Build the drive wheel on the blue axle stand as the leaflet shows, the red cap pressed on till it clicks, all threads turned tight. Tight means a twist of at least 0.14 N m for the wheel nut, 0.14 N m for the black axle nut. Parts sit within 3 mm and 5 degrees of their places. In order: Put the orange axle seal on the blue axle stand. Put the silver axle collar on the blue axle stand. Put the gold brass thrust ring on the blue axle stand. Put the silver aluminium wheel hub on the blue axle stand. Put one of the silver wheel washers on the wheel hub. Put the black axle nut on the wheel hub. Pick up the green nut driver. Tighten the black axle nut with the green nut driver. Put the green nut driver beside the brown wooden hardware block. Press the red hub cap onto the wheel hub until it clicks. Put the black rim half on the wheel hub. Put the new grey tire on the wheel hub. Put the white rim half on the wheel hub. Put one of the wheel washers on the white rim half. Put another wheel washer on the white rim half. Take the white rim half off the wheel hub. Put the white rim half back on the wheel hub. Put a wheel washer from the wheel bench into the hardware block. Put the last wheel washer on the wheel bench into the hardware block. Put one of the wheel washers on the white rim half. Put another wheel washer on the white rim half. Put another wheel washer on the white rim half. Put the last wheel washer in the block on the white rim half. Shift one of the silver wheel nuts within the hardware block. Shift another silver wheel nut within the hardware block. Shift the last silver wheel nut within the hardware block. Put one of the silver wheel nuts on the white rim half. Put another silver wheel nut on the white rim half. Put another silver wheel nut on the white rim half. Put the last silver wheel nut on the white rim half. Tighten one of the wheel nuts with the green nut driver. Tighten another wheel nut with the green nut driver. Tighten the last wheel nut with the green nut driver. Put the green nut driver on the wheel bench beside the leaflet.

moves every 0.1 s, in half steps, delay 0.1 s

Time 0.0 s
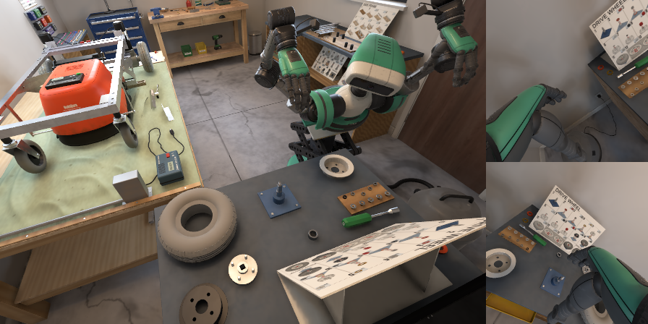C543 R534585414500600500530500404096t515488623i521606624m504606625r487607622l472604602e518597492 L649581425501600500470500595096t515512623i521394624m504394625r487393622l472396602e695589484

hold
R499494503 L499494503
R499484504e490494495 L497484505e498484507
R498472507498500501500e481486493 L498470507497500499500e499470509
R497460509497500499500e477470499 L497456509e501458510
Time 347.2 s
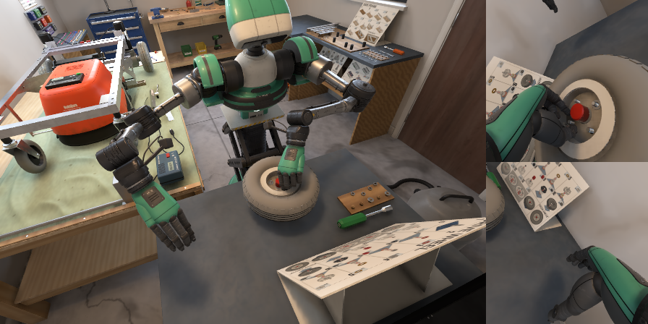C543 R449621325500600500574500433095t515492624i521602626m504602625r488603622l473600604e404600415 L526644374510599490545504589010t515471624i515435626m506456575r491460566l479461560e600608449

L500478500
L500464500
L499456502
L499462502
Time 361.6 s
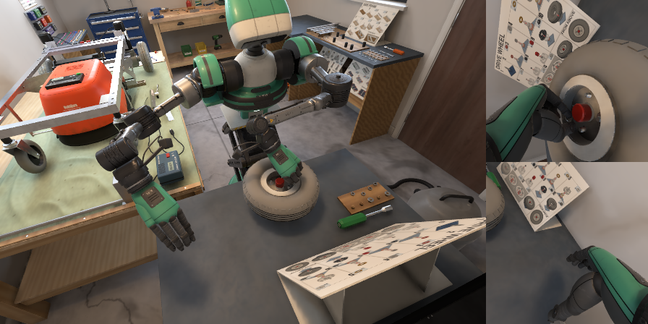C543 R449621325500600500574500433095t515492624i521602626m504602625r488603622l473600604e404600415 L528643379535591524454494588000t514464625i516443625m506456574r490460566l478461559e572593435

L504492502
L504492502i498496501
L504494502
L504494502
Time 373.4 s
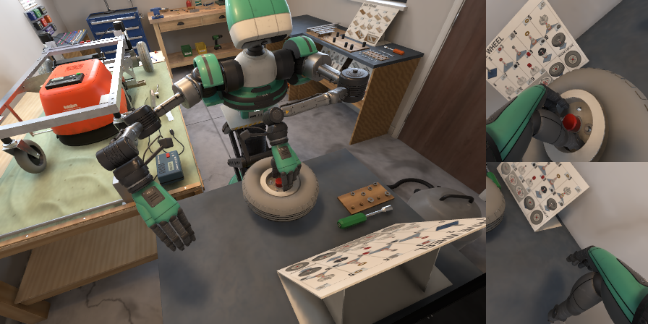C543 R449621325500600500574500433095t515492624i521602626m504602625r488603622l473600604e404600415 L521643375501600499465501594045t517498627i516419629m506456574r490460566l478461559e587592440

Lt501542481
hold
Lt500542481
Lt500542481
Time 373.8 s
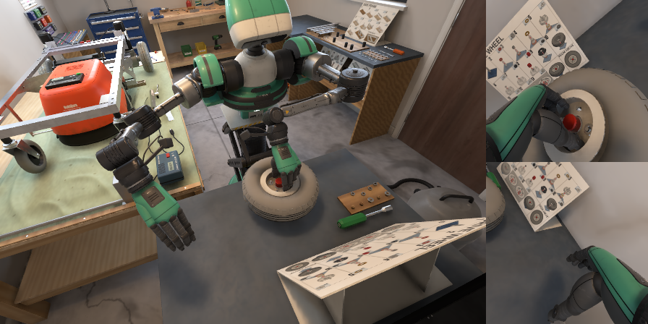C543 R449621325500600500574500433095t515492624i521602626m504602625r488603622l473600604e404600415 L521643375501600499465501594045t517498627i516419629m506456574r490460566l478461559e587592440

Lt499542481
Li499447477
hold
Lt499542481
hold
Li500447477
hold
Lt499542481
hold
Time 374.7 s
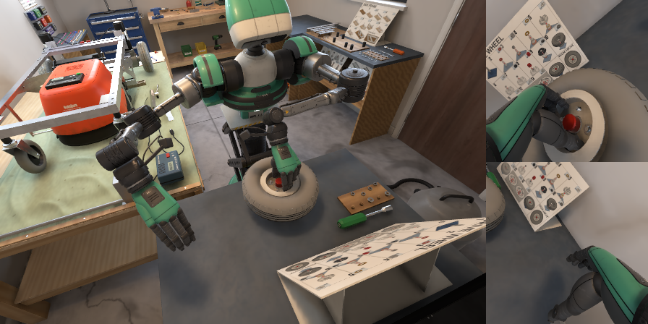C543 R449621325500600500574500433095t515492624i521602626m504602625r488603622l473600604e404600415 L521643375501600499465501594045t516498627i516419629m506456574r490460566l478461559e587592439

hold
hold
Lt498542481
hold
hold
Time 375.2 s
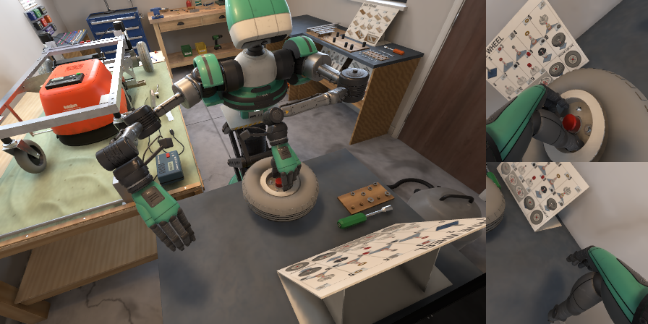C543 R449621325500600500574500433095t515492624i521602626m504602625r488603622l473600604e404600415 L521643375501600499465501594045t516498627i516419629m506456574r490460566l478461559e587592439

hold
Lt498542480
Lt499542480
Lt499542480
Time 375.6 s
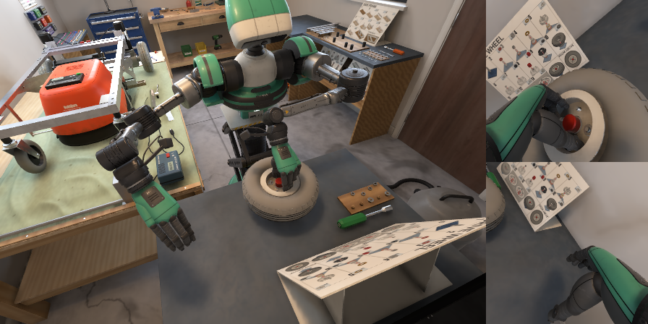C543 R449621325500600500574500433095t515492624i521602626m504602625r488603622l473600604e404600415 L521643375501600499465501594046t515499626i516420629m506456574r490460566l478461559e587592439

Li500446477
Lt500541481i500446477
hold
hold
Lt501540482
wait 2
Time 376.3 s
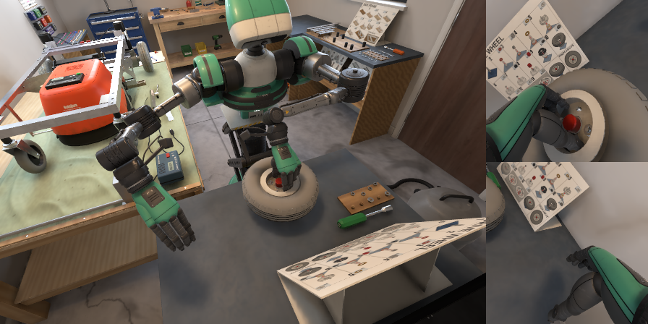C543 R449621325500600500574500433095t515492624i521602626m504602625r488603622l473600604e404600415 L521643375501600499465501594046t516499626i516420629m506456574r490460566l478461559e587592440

Lt501540482
Lt500540482
hold
Lt500539483
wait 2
Lt499539483i499447477
Lt499540483
Lt499540482
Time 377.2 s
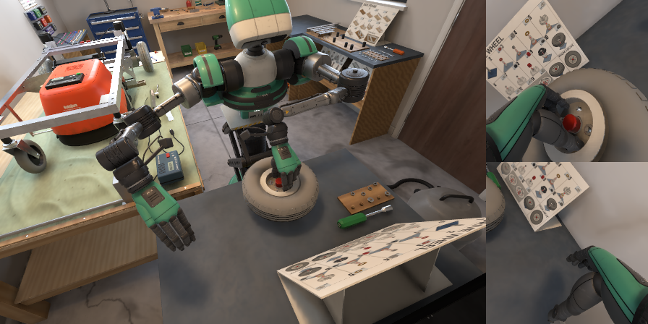C543 R449621325500600500574500433095t515492624i521602626m504602625r488603622l473600604e404600415 L521643375501600499465501594046t516498627i516419629m506456574r490460566l478461559e587592440

Li499447477
Lt498541482i499447477
hold
Lt499540482
hold
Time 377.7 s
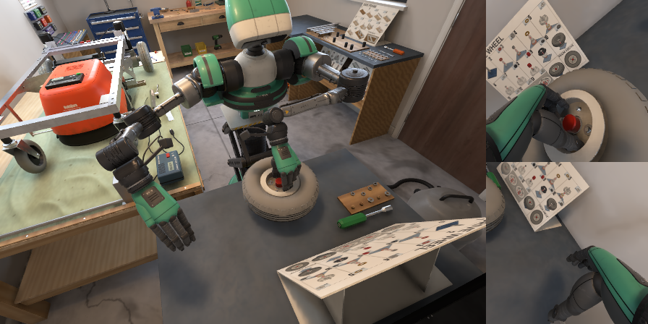C543 R449621325500600500574500433095t515492624i521602626m504602625r488603622l473600604e404600415 L521643375501600499465501594046t516498627i516419629m506456574r490460566l478461559e587592439

hold
Lt500541482
L500498500
L499496502
L499492502t500541482
L500488500i500447477
L500484500
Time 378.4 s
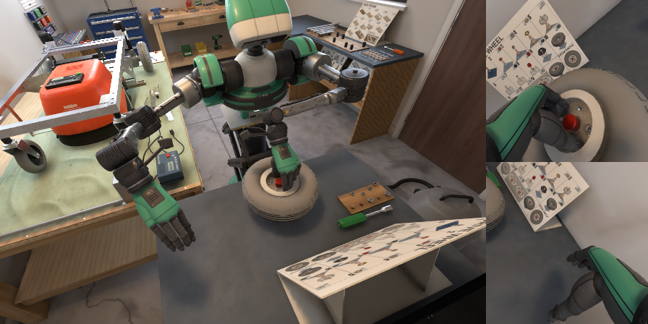C543 R449621325500600500574500433095t515492624i521602626m504602625r488603622l473600604e404600415 L521643375501600500465501594045t516498626i516419629m506456574r490460566l478461559e587592439

L499482502t500541481
L499482502
L500482500t500542481
L500482500
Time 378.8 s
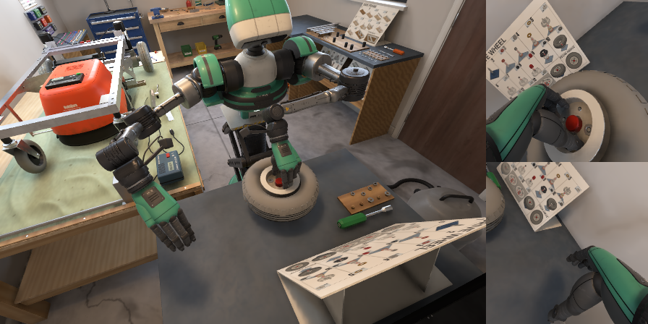C543 R449621325500600500574500433095t515492624i521602626m504602625r488603622l473600604e404600415 L521640375501600500465501594046t516498627i516419629m506456574r490460566l478461559e587590440

L499482502t500541481i499447477
L499482502t501541481
L499480502i499447477
L500476500t501541482
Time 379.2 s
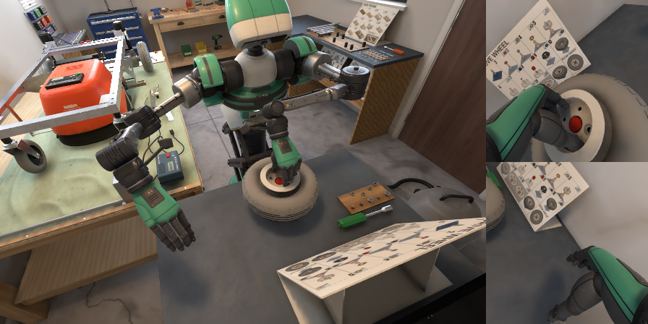C543 R449621325500600500574500433095t515492624i521602626m504602625r488603622l473600604e404600415 L521637375500600500465500594046t516498627i516419629m506456574r490460566l478461559e587589440

L502478501t500540482
L502480501
L499484502e500488500
L499488502e500488500
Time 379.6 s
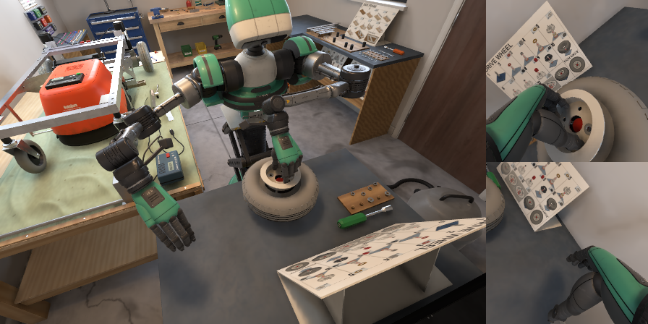C543 R449621325500600500574500433095t515492624i521602626m504602625r488603622l473600604e404600415 L521633375501600500465501594045t517498627i516419629m506456574r490460566l478461559e587588440

hold
L500494500
Li498447477
hold
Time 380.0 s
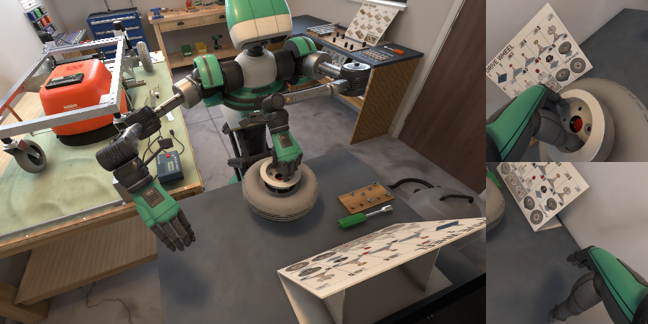C543 R449621325500600500574500433095t515492624i521602626m504602625r488603622l473600604e404600415 L521632375501600500465501594045t517498627i516419629m506456574r490460566l478461559e587586440

hold
hold
Lt500540483i499447477
hold
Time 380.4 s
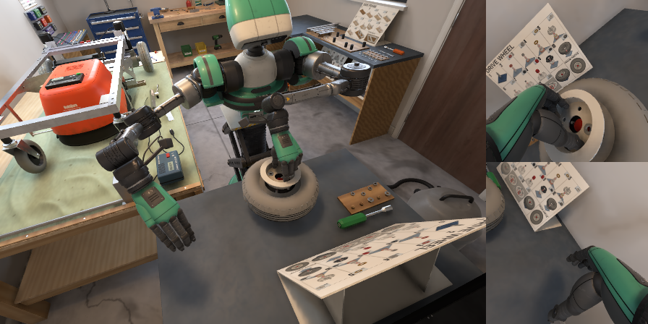C543 R449621325500600500574500433095t515492624i521602626m504602625r488603622l473600604e404600415 L521631375501600500465501594045t517498627i516419629m506456574r490460566l478461559e587586440

hold
hold
Lt499541482
Lt499542482
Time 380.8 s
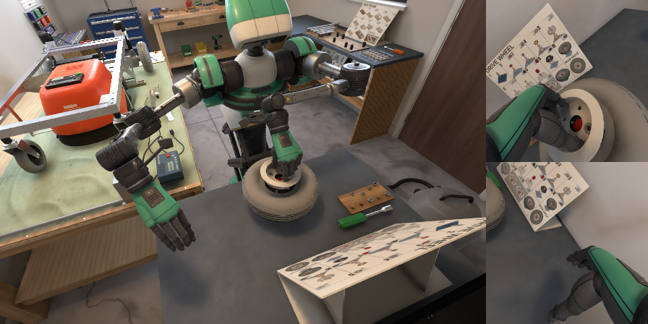C543 R449621325500600500574500433095t515492624i521602626m504602625r488603622l473600604e404600415 L521631375500600500465500594045t517497627i516418629m506456574r490460566l478461559e587586440

Lt500542481
L502488501t500542481
L503466503i500448477
L514450508
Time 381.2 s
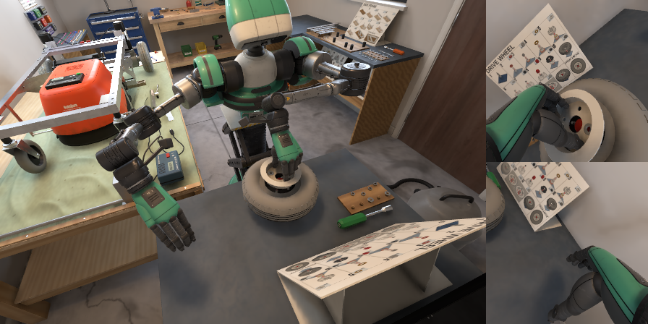C543 R449621325500600500574500433095t515492624i521602626m504602625r488603622l473600604e404600415 L521630375501600500465500594045t516498627i516419629m506456574r490460566l478461559e587586440

L534450522t501542481
L560462533
L583480545e577494554
L597494552498500499500e587498569
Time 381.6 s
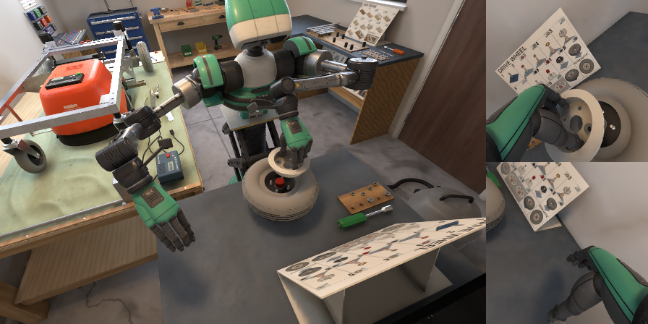C543 R449621325500600500574500433095t515492624i521602626m504602625r488603622l473600604e404600415 L530622380500600499465501594045t517498627i516419629m506456574r490460566l478461559e594583443

L600500555
L598506556
L597512554500500500500t500541482i499448477
L596524551t499541482
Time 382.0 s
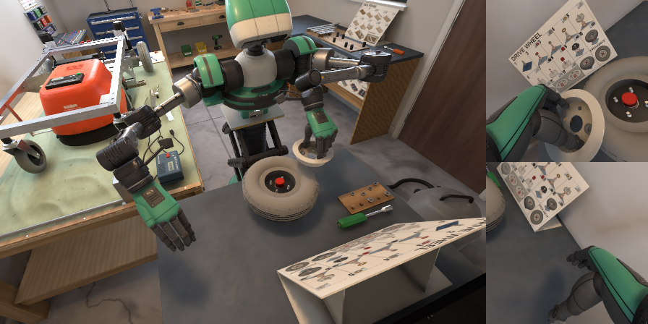C543 R449621325500600500574500433095t515492624i521602626m504602625r488603622l473600604e404600415 L551623390500600498465502594045t517498627i516419629m506456574r490460566l478461559e612584458

L592538549i498448477e556522597
L583554545e546522595
L572570540501500498500e536526588
L563580535499500497500t499542482i499448477e524530579
